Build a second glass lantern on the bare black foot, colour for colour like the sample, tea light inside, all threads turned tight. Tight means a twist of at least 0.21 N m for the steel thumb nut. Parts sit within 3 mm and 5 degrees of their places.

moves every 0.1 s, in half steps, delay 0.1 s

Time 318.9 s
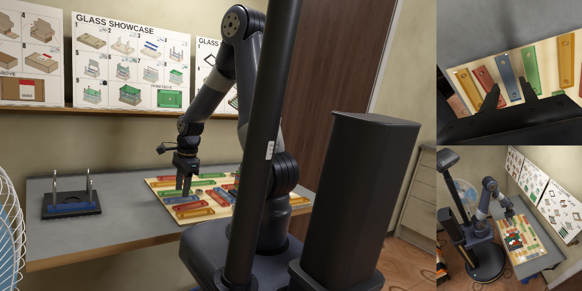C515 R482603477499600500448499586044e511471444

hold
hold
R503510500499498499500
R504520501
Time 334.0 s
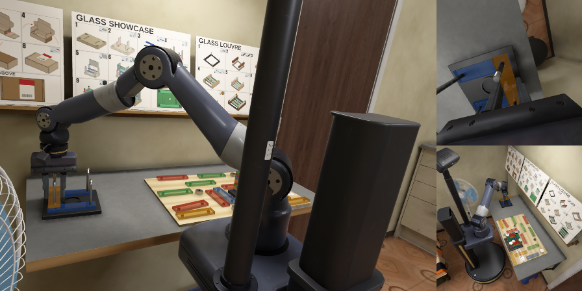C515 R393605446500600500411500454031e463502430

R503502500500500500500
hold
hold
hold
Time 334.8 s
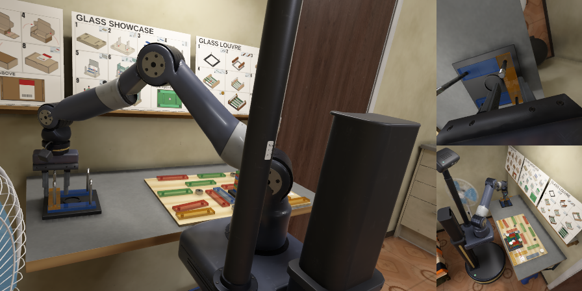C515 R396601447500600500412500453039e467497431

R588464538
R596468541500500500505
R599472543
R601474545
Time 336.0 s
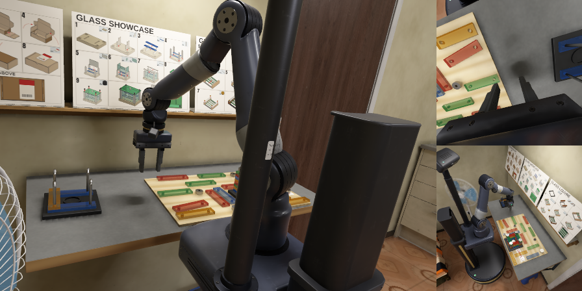C515 R457585474499600500412500452044e507470436

R602484546
R601484545
R602486546
R601486548
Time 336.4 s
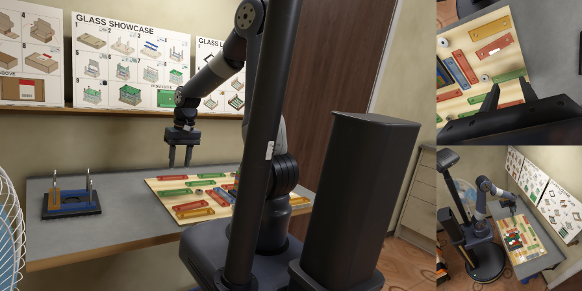C515 R479582484499600500412499452044e519467435

R601486548
R603488547
R603490547500498497500
R601490548
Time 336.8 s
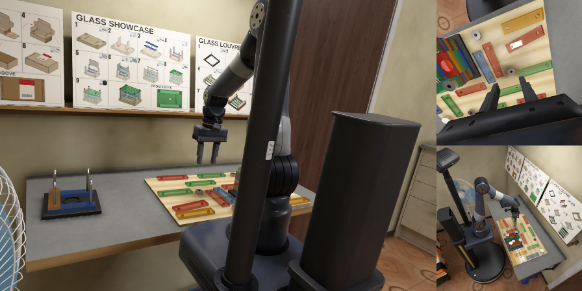C515 R502579494499600500412499452044e527465435

R601490548
R603492547
R603494547
R602496546
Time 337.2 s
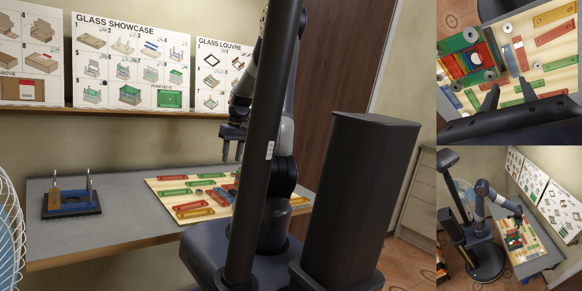C515 R526577504499600499412499452044e534466439

R602496549
R604498550
R603502547
R602506546
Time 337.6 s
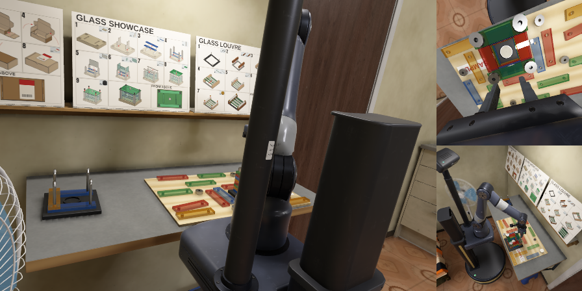C515 R549577514499600499412499452044e541468447

R601512548
R596522546501498499500
R576536536
R553554525
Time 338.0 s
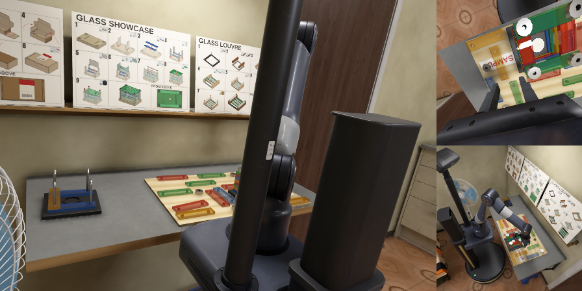C515 R568582523499600500413499451044e549474457

R527576515
R509588505
R500576500
R499554499
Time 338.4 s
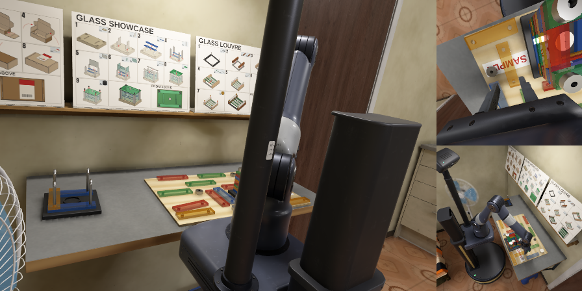C515 R572599525499600500413499451044e554481467

R499526499
R499508499
hold
hold
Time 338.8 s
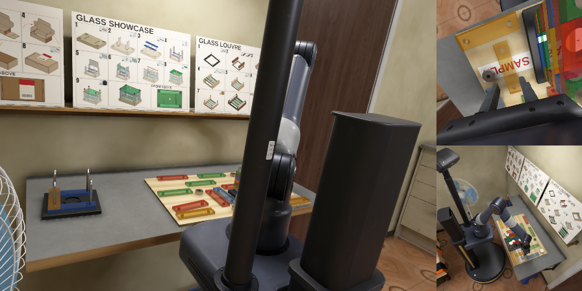C515 R572603525499600500413499451044e554483469

hold
hold
hold
R499498499
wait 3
R508510477500500500495
R513520460
R510518469
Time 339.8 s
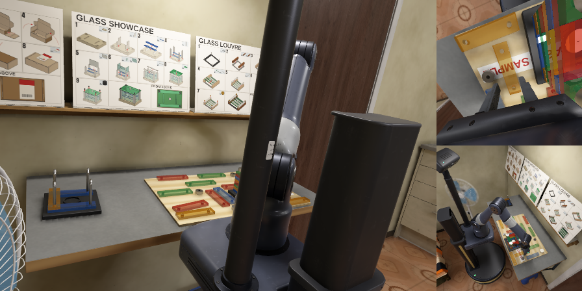C515 R573605522499600500413499451039e555482468

R502510489
R500512497
R499516499
R499514499
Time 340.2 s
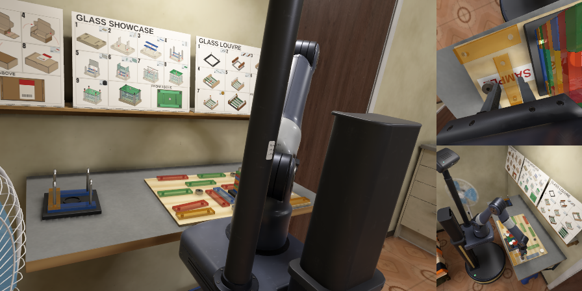C515 R573607519499600500413499451039e556482469

R500508500
R500504500
hold
hold
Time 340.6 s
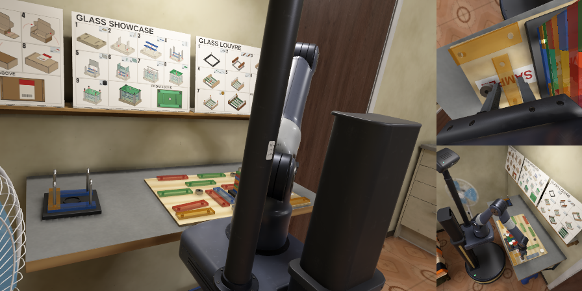C515 R573610519499600500413499451039e556484470

R500498497501500499480
hold
hold
hold
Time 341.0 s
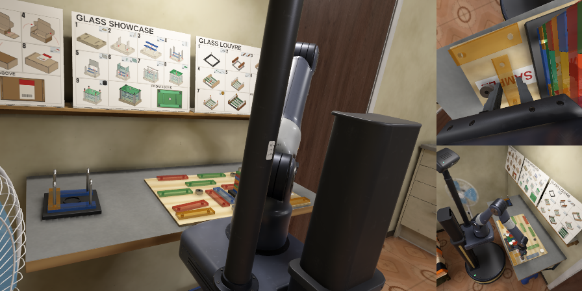C515 R573610519500600500413500451029e556483470

hold
hold
R500480500
R499456501
R499428499
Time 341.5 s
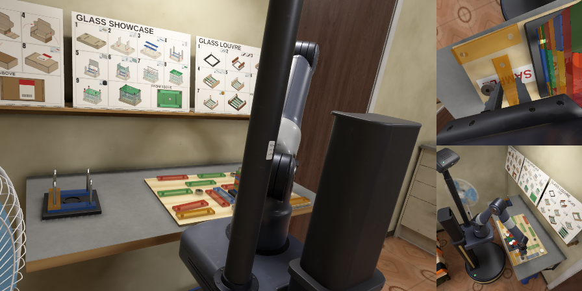C515 R573605519500600501413500451029e555481467

R494406495
R480398489
R460406484
R438420475
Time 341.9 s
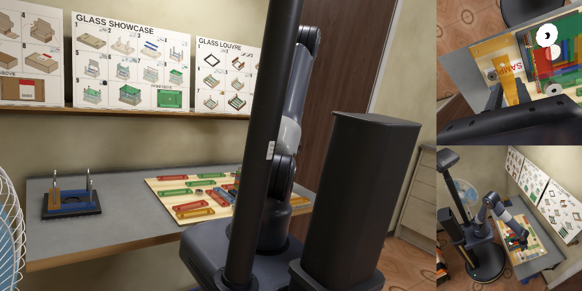C515 R570587518500600501413501451029e551474458

R424434467
R414452463499500501500
R407464462
R402474461
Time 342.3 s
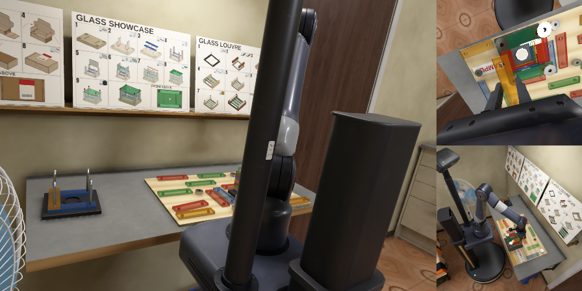C515 R553574511500600500413501451029e542467444

R400482461
R401488459
R398492460499502501500
R400496461
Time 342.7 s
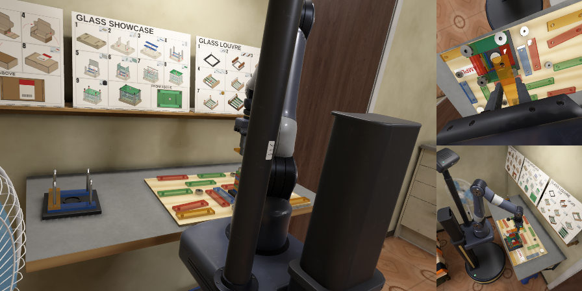C515 R528570502501600500413501451029e535464431

R401500459
R398502460
R398504460
R400506461
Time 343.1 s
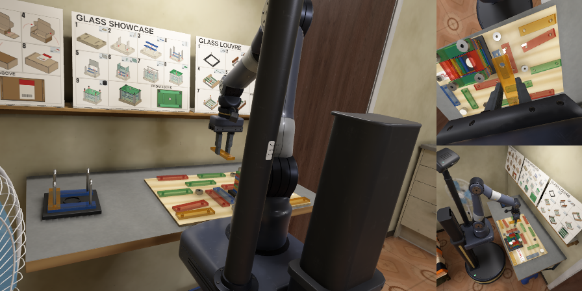C515 R506570493501600500412501452029e532464428

R400508461
R400510461
R398512460500502503500
R401514459
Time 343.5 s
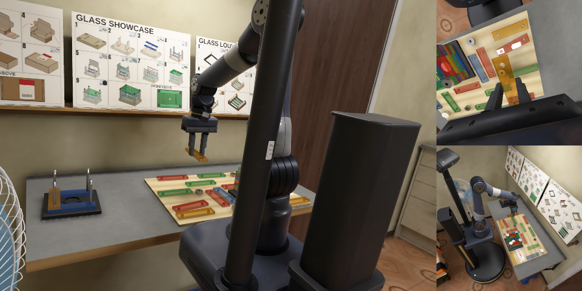C515 R484572484501600500412501452029e526464429

R400514461
R398514460
R398516460
R401516462
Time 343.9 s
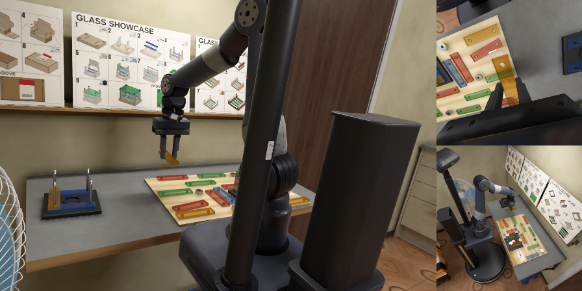C515 R465575477501600501412501452029e519466431

R400518461
R400518461497502503500
R402518461
R402518461
